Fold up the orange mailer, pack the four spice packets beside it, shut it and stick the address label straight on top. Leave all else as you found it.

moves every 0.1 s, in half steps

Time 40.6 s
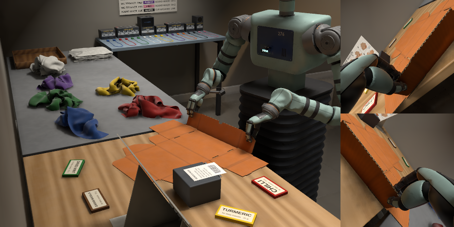C521 R520660645476595481436470429001t513531605i518546605m503543606e560641741 L572660580476595481583530547000t513468605i518455606m503456605e674643591

Rt500501500 Lt502481493i498514495m500502498
Rt501507498i500497498m500496498 Lt502483493m500503498
Rt501513495i499493496m500494497 Li499515494m500504498
R500498500500498500500t501517493i499491495m501494496 L502496501500502500500
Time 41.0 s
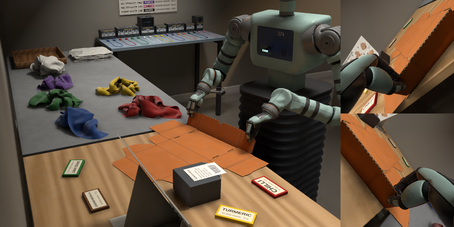C521 R520660645476595481436470429000t513532605i518544605m503542606e560641741 L572660580476595481583530547000t512467605i514456606m503456604e674643591

R496496498504488502500i499492496 L499496497497510496500t502483493
R494494495506478505500i500491497m501493497 L492494494494522495500e499476449
R487492485507464508500 L482492492492538494500e493460420
R482490476511452510500 L475490488489548490500e485448405
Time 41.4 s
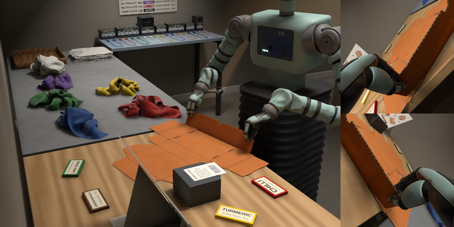C521 R519660644476595481446471421000t513533604i518544605m504542606e550636743 L570660579476595481589529535000t512467605i515456606m503457604e673638581

R484488473514448509500 L471488491487552490500m501502499e475440407
R487490472514448509500 L469490495487552490500
R493492472512448508500 L470492497489552490500
R499492473512448508500 L472492503490552489500
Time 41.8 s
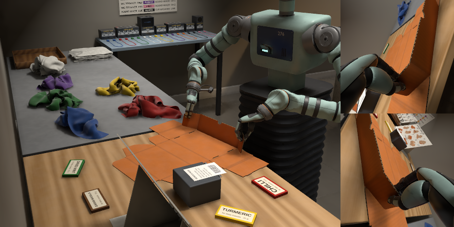C521 R515658637476595482488478403000t513532604i518543605m504541606e530622741 L563658577476595481597522491000t511467604i515457606m504456604e667625562

R505492471511448510500 L474492508490552489500
R505494471511448510500 L473494510489552490500
R506496472513448510500 L474496512489552490500
R508496473514450509500 L475496515487552490500
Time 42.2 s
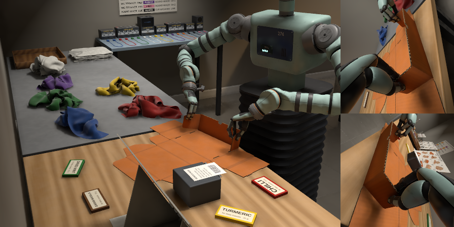C521 R516657631476595481528488405000t513532604i518543605m504542606e517609733 L557658579477595481587512452000t510467604i515458605m504455605e655611551

R514496474514448509500 L478494519487552490500t505482493i501511495m500505498
R520496476513448510500 L483494523489552490500
R523498480511448510500 L486496526489552490500
R525498483512448508500 L490498531487552490500
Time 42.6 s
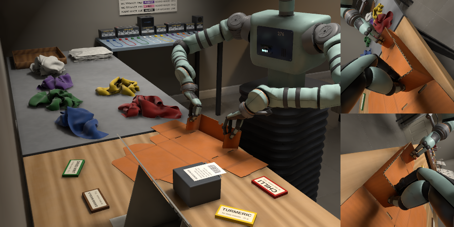C521 R519657625476595481563500422000t513532604i518542605m504542606e510601721 L552658583476595481562500421000t510468605i515459605m504454605e643602547

R528500487514448509500t502517494i499494497m500492496 L494498532488552488500t507481493
R528502491513448510500 L496498533488552488500
R531502495513448510500 L498500532487554490500
R532502497513450510500 L503500532487552490500
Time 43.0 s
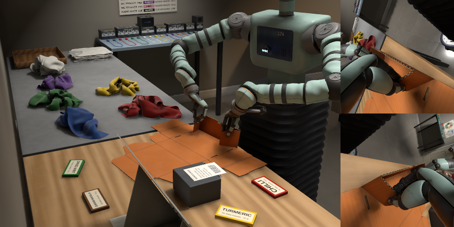C521 R524658623477595481585511449000t512531605i518541604m504542606e508599710 L551658588476595481531489406000t510468605i515459605m504455605e632599548

R532502502511458510500t503518493i499496498m500491495 L508502535489544490500
R532504506508466506500 L511502534492534494500
R522502504505482503500 L509500524495520496500
Rt505518493i500499500 Lt507480492i502508497
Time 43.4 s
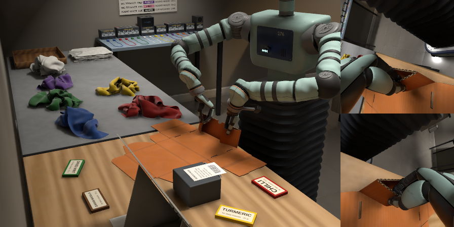C521 R531659623477595481596519478000t511530605i517540603m502543606e508598704 L553659594476595481500481402000t510469605i515460604m504455605e625597550

hold
hold
Li500505498
R500500500498504499500 L500500504500498500500
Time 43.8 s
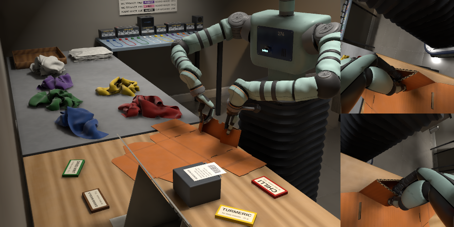C521 R531659623477595481596519479000t511530605i518540604m502542606e508598704 L553659595477595482500481402000t511469605i518460605m504455605e625597550

R487498499495518497500 L496496494503482504500
R476496495492534494500 L491494481508466506500t507479492i499504498
R468494498489548490500 L493494472511454510500
R466494502485554489500 L499492469512448512500
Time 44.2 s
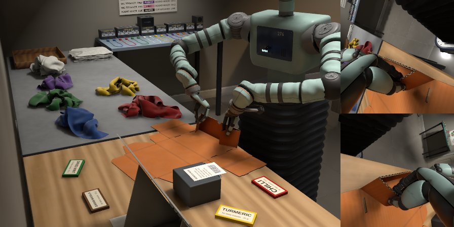C521 R525658623477596482587512453000t512531605i518541604m502542606e508599709 L551658589477595481527488404000t511467605i519459605m504454606e630598549

R468494507485556491500 L504492469514446513500
R473494512485558491500 L506494472515444511500t507481492i498507497m500507496
R478494519485558489500t505519492m502491494 L514494475513444510500
R483492523485554489500 L518492480511450510500e555522501
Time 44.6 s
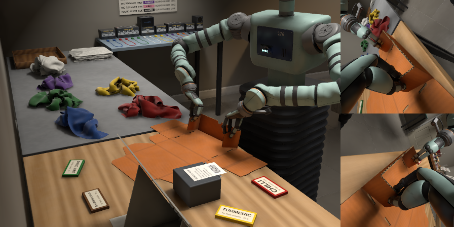C521 R520657626477596482561500421000t512531604i518542604m502542606e510600721 L553657583477596481564500423000t512467605i518458605m504454605e642600547

R491494515490534493500t504518493i499496498 L513494491507470508500i499509497e536520503
L505496498
L500498500499498502500
L500498500
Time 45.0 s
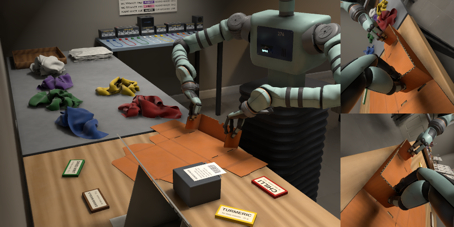C521 R519657627477595481554496416000t512532604i517542604m502542605e511601725 L554657582476595482570504429000t512467605i518458605m504454605e647603547

hold
hold
hold
L504498502
hold
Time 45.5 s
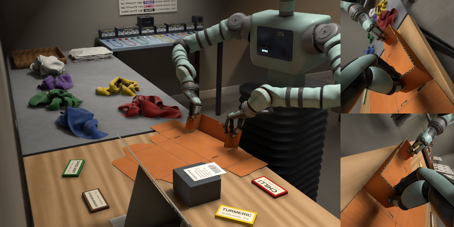C521 R519657627477595481553496416000t512532604i517542604m502542605e511601725 L554657582476595481570504429000t512467605i518458605m504454605e647603547

hold
Lt508481492
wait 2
R500498500500504500500t502509497i500498499m501495497 L502498501500496500500t504490497i500504499m500503499
R499498502498506499500t500501500i500499500m500499500 L503498499502494501500t499500500i500499500m500501500
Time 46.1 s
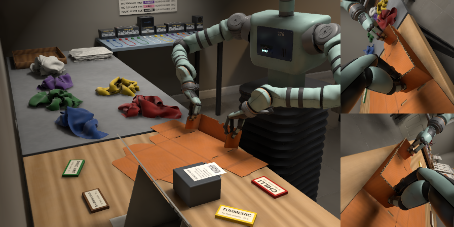C521 R518657627477595481552496415000t512531604i517543604m503543606e511601725 L554657582476595481572504430000t512468605i518458606m504454605e647603547

R500496504498506499500t500499500i500501500m500501500 L504496500502494501500t500501500m500499500
R502492505498506499500t500499500i500502500m500502500 L506490501502494501500t500501500i500498501m500498500
R507472510498506499500t500498500i500503500 L512470503502494501500t501501500i500497501m500497500
R511450514498506499500t500498500i500503500m500503500 L516450508502494501500t501501499i500495501m500496500
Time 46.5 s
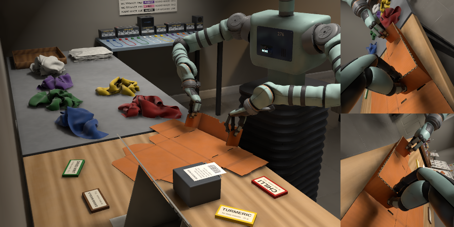C521 R519653629477595481548495412004t512529605i517545605m502545606e511600727 L556653582477595482575505434004t512471605i518456606m504452605e649602547

R513438515498506499500t501492500i500509501m500511500 L519438511502494501500t501507499i500488500m500492500
R512438517500502496500t501492500i500510501m500512500 L520440509503498499500t501509499m500491500
R492462523505494489500t501495500m501509500 L520462490510506493500t500507500i500489499m500494500
R465488528509486480500i500504500 L521488464518516489500t500503500i500494499
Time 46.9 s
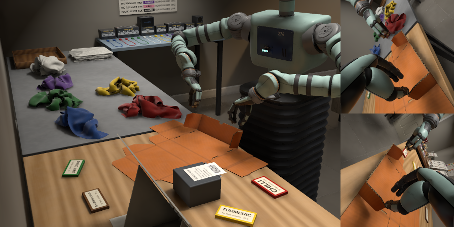C521 R519643633482597483549494413021t513522605i517555605m503556606e510592731 L561643582479597487574507433021t512478604i518445606m504443605e652595544

R433500535509482476500i500502500 L521500426524520487500
R405502544507480475500 L522504396524518487500
R375508555508480473500 L526508364524518487500
R366510557507482475500 L526510353521518488500
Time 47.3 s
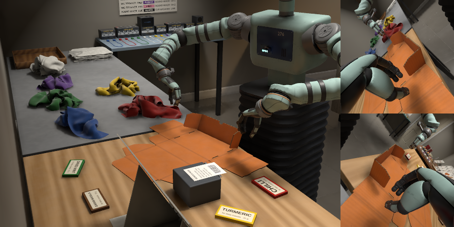C521 R500645642501599487558489419022t513522605i517556605m503557606e509590732 L565645561488599504566511425022t512478604i518443605m504443605e655591543

R412506536503488484500 L517504406514512493500
R472502513 L507500470
hold
hold
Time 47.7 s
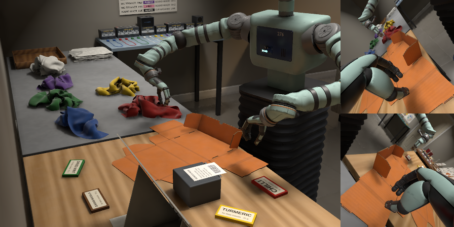C521 R489646647509599489562485423022t513522605i517556605m503557606e508592727 L567645549491599511562515423022t512478604i518443605m504443605e652592543

hold
hold
L498500499
R500500500 L498500499
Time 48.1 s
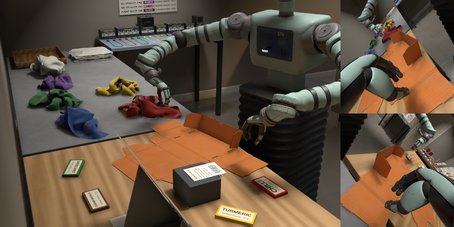C521 R489646647509599489561486422022t513522605i517556605m503557606e508592727 L567646549491599511562514423022t512478604i518443605m504443605e652592543

hold
L502498501
hold
hold
Lt500501500i500498500m499501500
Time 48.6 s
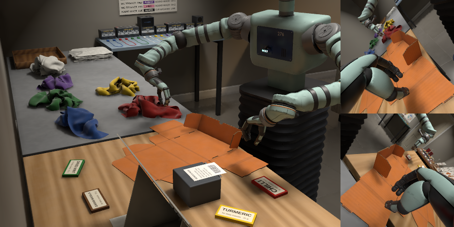C521 R489646647509599489561486422022t513522605i517556605m503557606e508592727 L567646549491599511562514423022t512478604i518443605m504443605e652592543

Lt500507501i499491502m500506497
Lt500519502i497479502m500518481
Lt500527499i496475499m501519467
Lt501525497i499478496m499511466
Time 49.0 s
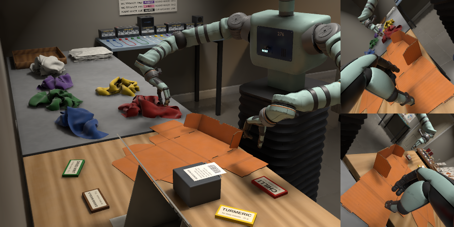C521 R489646647509599489561486422022t513522605i517556605m503557606e508592727 L567646549491599511562514423045t512499606i515421607m504462579e652592543

Li498487496m500503478
Li498492497m501501490
Lm501501495
hold
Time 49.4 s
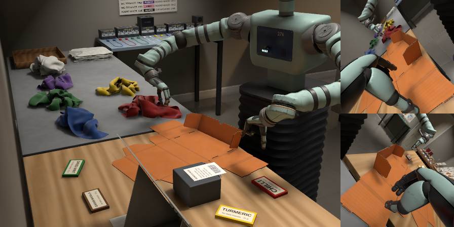C521 R489646647509599489561486422022t513522605i517556605m503557606e508592727 L567646549491599511562514423058t513510603i513415605m505464563e652592543

Ri500501500
Rt500495501i500507502m500495496
Rt499485502i498518502m501485485
Rt499475500i496526499m501480469
Rt500474497i496524496m501485467
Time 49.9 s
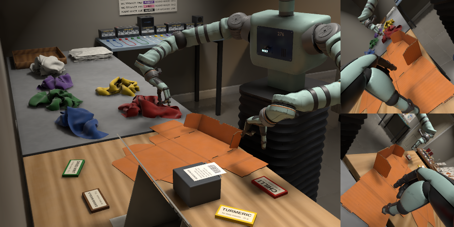C521 R489646647509599489561486422037t512508607i516574607m504541589e508592727 L567646549491599511562514423059t513511603i513415605m505464562e652592543

Rt500481497m501496476
Ri499507498m501500487
hold
Rm500500497
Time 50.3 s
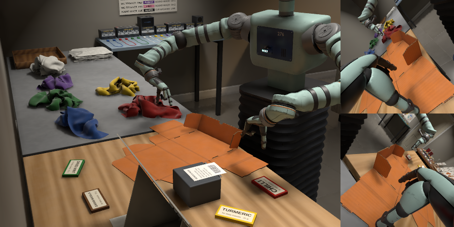C521 R489646647509599489561486422060t512490603i513589604m505537564e508592727 L567646549491599511562514423059t513511603i513414605m505464562e652592543

Rt500502501i499499501 Lt500498501i500501500
R501502498t500509500i499490498 L499502502t500491500i500506499
R500512496t501512497i500483491 L496512500t500486495i500511491
R501518494t500512494i500489492 L493518497502502501500t500485489i500509489
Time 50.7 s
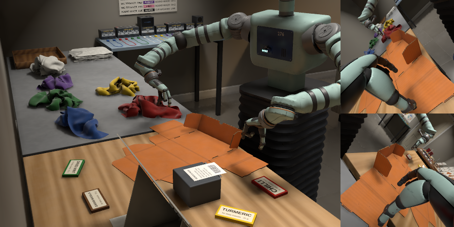C521 R489648646509599489561486422045t512498602i513574600m505537563e508593726 L566648548491599511562514423041t513499602i513426601m505464562e651593543

R498520495498500499500i501492489 L493520497t500488487i500509487
R498520495t501502494i500497494 L495520497502500501500t500493497i500502499
R499522497498502499500t497496492i500496496 L496522498t500489499i501512497m500500498
R500522500 L499522497501500503500t500498498i500501499m500499500
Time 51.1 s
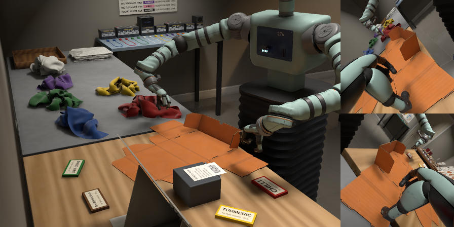C521 R488653645510599488561484422031t514509604i513569592m505537563e509596724 L564653548491599513561516423028t513489595i513432595m505464562e648597545

R499522502498500499500t499499488 L500522496t500493497i501507497m500500499
R497524501t499502493 L500522496t499504497i499496498m500500501
R497524501t499503495 L502524496502500501500
R496526505t499502500i500497499m500500499 L504526495t500504499
